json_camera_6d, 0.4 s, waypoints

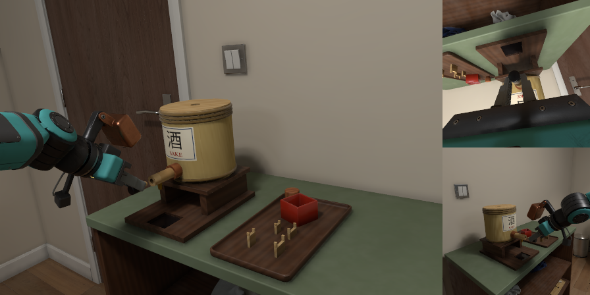R -186 78 807, 52 41 75, -79 -10 60, 20. Camera 412, -9 -96 -27
{"arm": {"position": [-0.186, 0.078, 0.807], "rotation": [-0.322, 0.906, -0.275, -0.793, -0.098, 0.602], "gripper": 0.020}}

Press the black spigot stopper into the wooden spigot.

{"arm": {"position": [-0.183, 0.076, 0.812], "rotation": [-0.327, 0.906, -0.270, -0.786, -0.102, 0.610], "gripper": 0.000}}
